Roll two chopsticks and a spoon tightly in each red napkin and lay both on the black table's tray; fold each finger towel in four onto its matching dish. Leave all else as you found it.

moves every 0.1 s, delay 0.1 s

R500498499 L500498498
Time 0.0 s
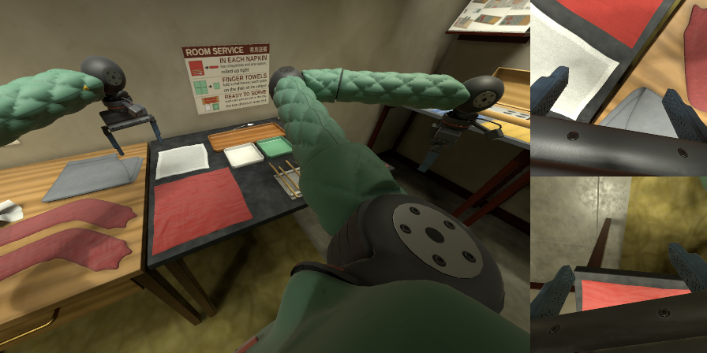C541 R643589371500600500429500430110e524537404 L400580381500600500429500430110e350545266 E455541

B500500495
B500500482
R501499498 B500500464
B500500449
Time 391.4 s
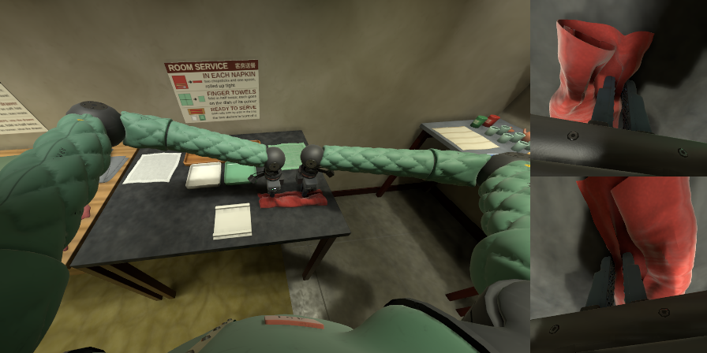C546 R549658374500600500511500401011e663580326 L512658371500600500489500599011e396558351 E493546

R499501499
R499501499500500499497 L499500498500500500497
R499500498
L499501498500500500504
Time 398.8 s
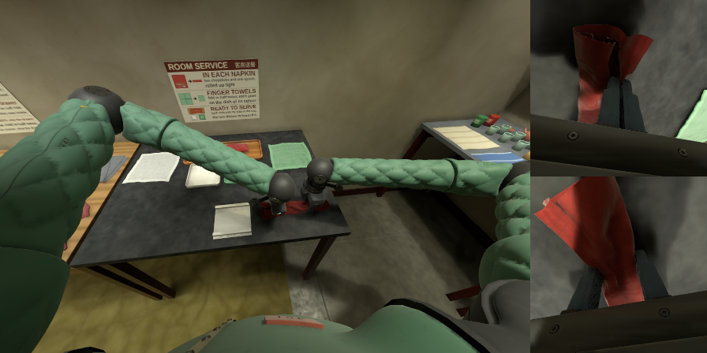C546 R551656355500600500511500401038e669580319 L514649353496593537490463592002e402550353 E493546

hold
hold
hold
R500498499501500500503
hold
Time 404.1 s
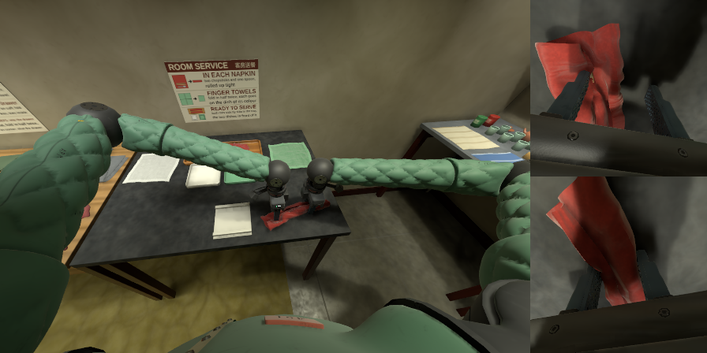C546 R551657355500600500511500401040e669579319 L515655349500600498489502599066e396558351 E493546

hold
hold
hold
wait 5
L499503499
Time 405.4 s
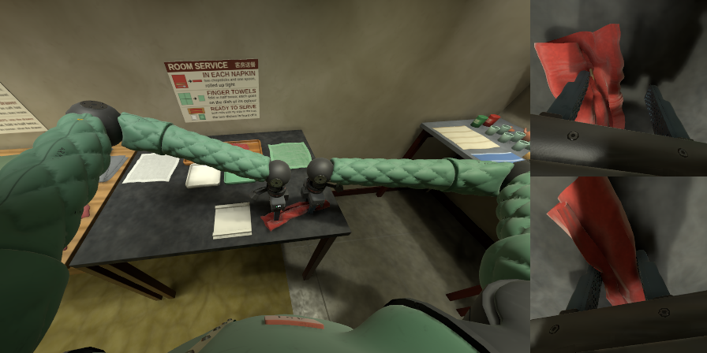C546 R551657355500600500511500401040e670579319 L515654349500600500488500599066e396557351 E493546

L500486497502498500507
L500486494501496500500
L501488491501494500508
L502492489501493500500
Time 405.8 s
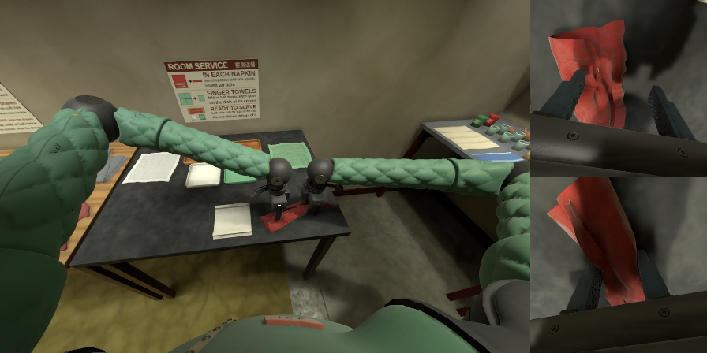C546 R551656354500600500511500401040e670579319 L515650347500600502484498599082e396554351 E493546

L503495487500492500510
L503499486500491500500
L502502486500491500500
L501506490500494500500
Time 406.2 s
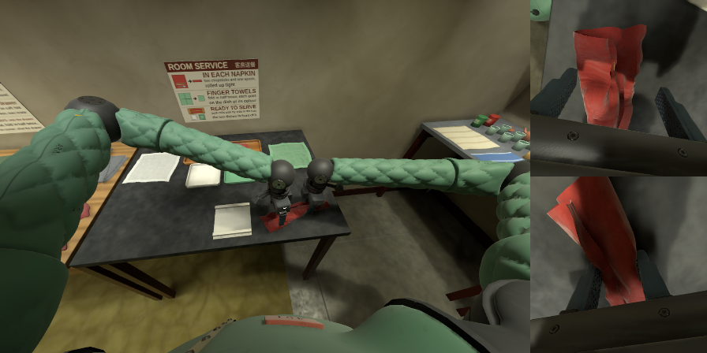C546 R551657354500600500511500401040e669579319 L516648342499600502472498596092e397555351 E493546

L501510494e503509501
L500511497e504508501
L500510498e503507501
L500508498e502507501
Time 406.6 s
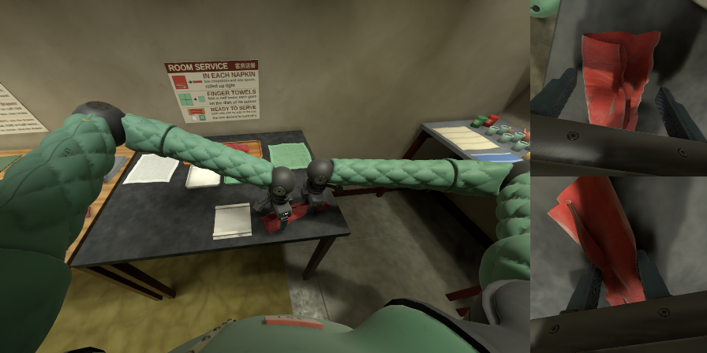C546 R551657354500600500511500401040e669579319 L517653341499600502468498595092e399558352 E493546

L500504499
L499502499
hold
hold
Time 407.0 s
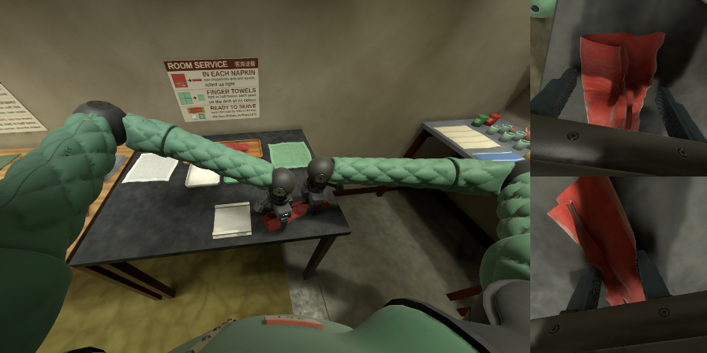C546 R551656354500600500511500401040e669579319 L517654340499600502469498595092e399558352 E493546

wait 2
R499499499500499500500
L499500499
R499498499500498500500
R499498499500498499500 L499501499
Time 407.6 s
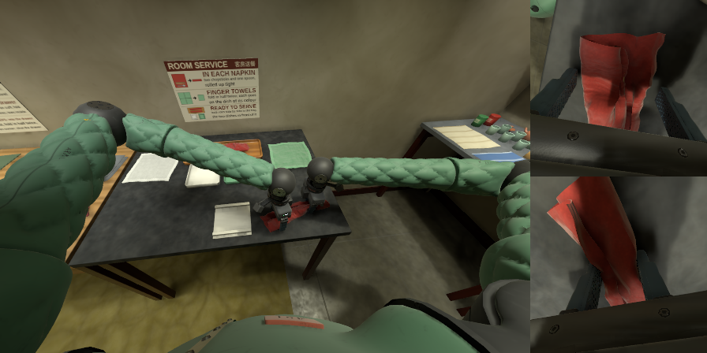C546 R551656354499600500512500401040e669579319 L517654340499600502469498595092e399558352 E493546

R499498499500497499500 L500501499499499499500
R499499499500497500500 L500501499
R499499499500497500500 L499501499
R499499499500497500497 L499501499499500500495
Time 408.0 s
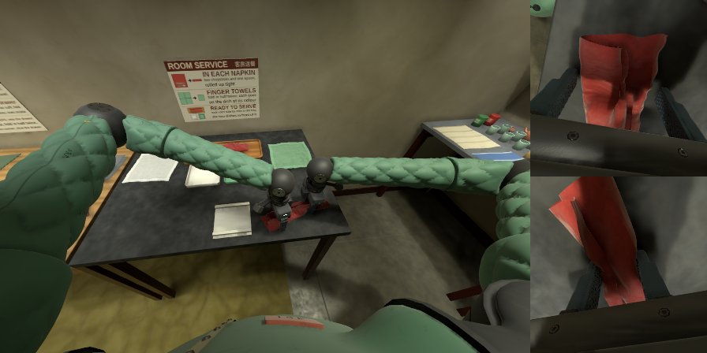C546 R551656354500600500515500401040e669579319 L517655340500600501468499595092e399559352 E493546

R499499499500497500509 L499501499
R499499499500496500505 L499500500500500500486
L499500500
R499498499501497500492 L499500501500500499491
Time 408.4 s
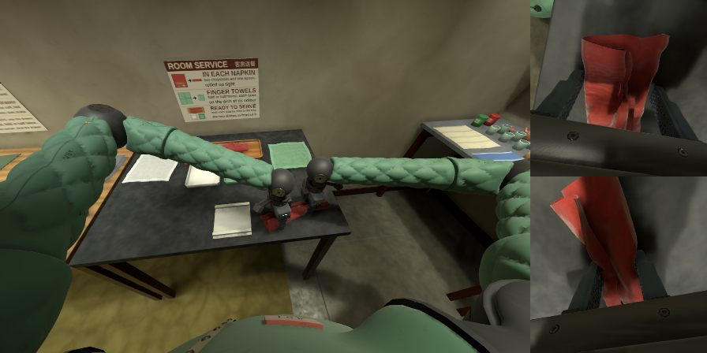C546 R551656354500600500520500402039e669579319 L517656341500600500468500595078e399560351 E493546

R499498499501496500500 L499499501
R499499498500496499497 L499499502500501500490
R498499498500497499500 L499499502
R499499499500498500500 L499499502500501500490
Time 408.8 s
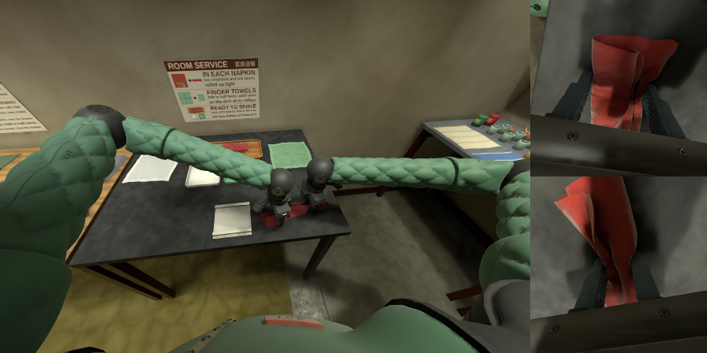C546 R551656354500600500525500403028e669578320 L517656342500600500468500595059e398560351 E493546

R499498499 L499498502500501500490
R499498499500499500496 L499498502500501500494
L498499501500502500500
R499499499500499500497 L498499502500502500492
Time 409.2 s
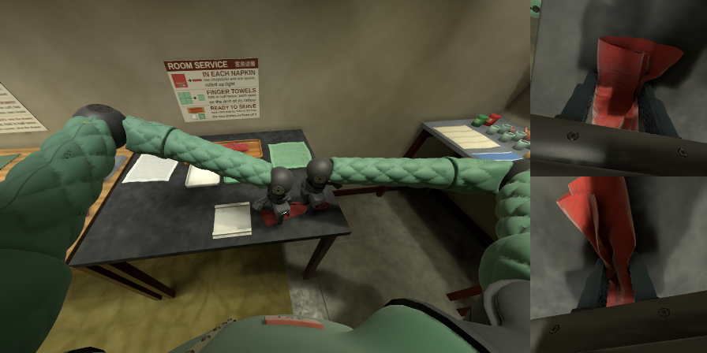C546 R550656354500600500527500404024e669578320 L517656343500600500469500595045e398560351 E493546

R499499498
L499499502500501500497
hold
R499499499500499500500
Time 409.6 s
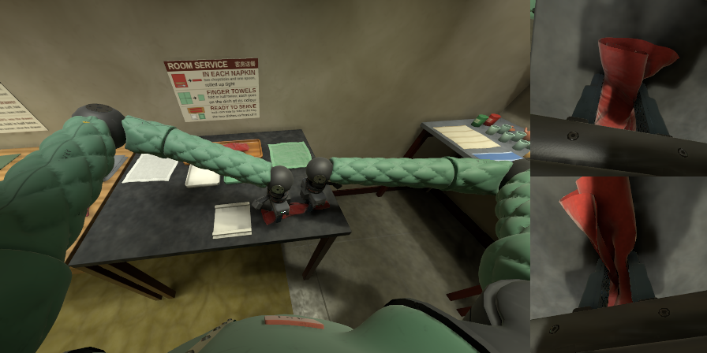C546 R550656354500600500528500404021e669579320 L516656344500600499472501596036e398559351 E493546

hold
hold
R499498499500500500497 L499499499501500500497
hold
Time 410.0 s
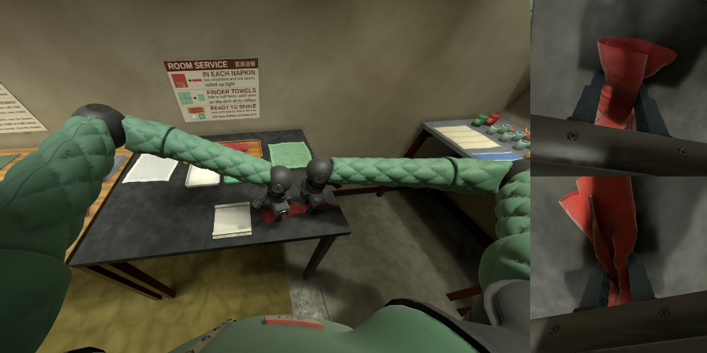C546 R550656354500600500529500404021e669579320 L516656344500600499472501596036e398559351 E493546

L499499499500500500497
R500499499500500500497
L500499499500500499497
hold
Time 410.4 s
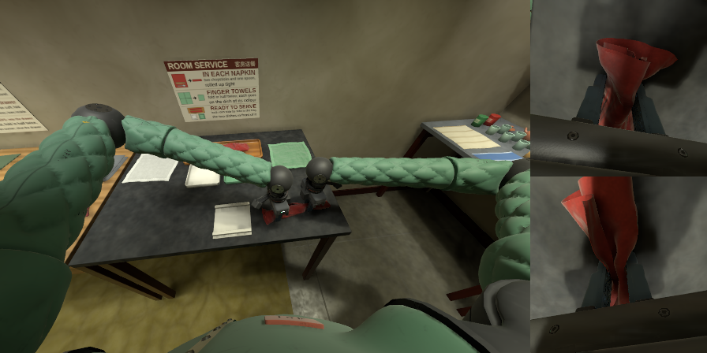C546 R550656354500600500529500404017e669578320 L516656344500600500472500596030e398559351 E493546

L499498499500500500497
hold
R499499499500500499497 L499499500500500500497
hold
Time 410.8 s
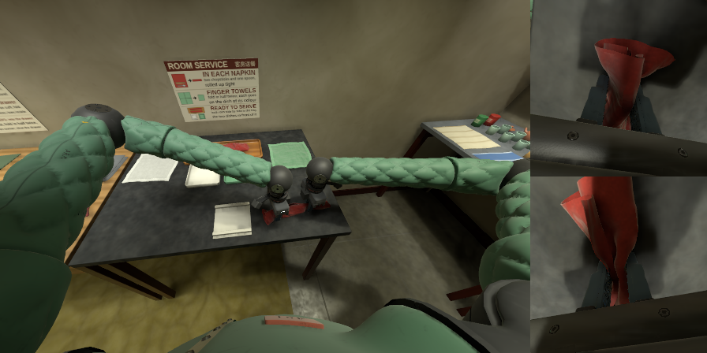C546 R550656354500600500528500404017e669578320 L516656344500600500472500596025e397559351 E493546

L499499499501500500497
R499498498501500500497
L500498498500500500497
hold
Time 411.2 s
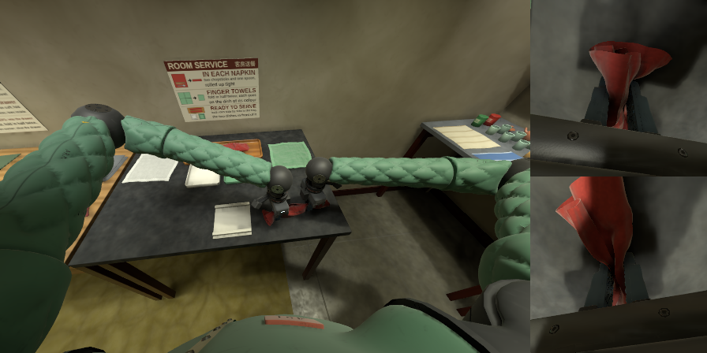C546 R550656354500600500528500404014e669579320 L516656344500600500472500596020e397559351 E493546

hold
L499499498
hold
R500499497499500500497
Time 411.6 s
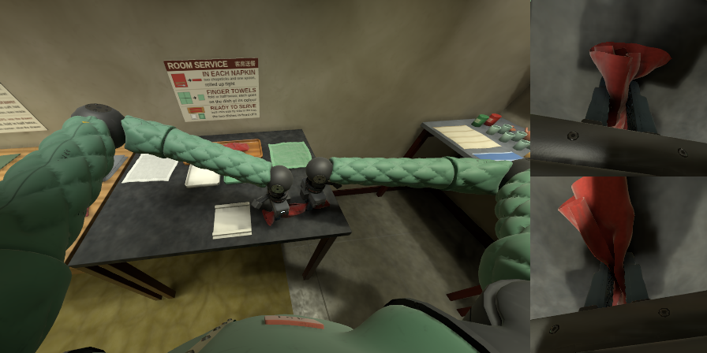C546 R550656354500600501528501404013e669578319 L516656344500600500472500596019e398559351 E493546

hold
hold
R499499498500499500500
L500498499500500500497
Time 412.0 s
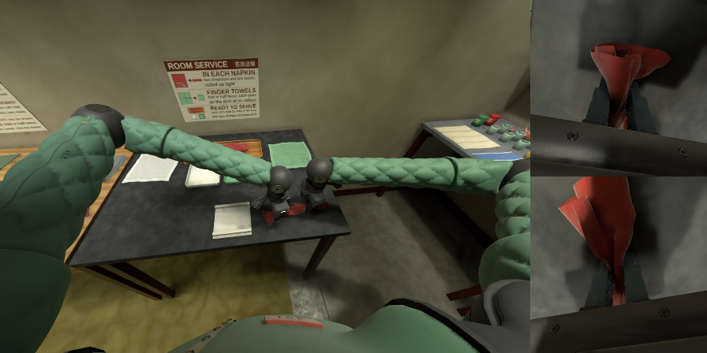C546 R550656354500600500528500404013e669579320 L516656344500600500472500596018e397560351 E493546

hold
hold
L499499500
hold
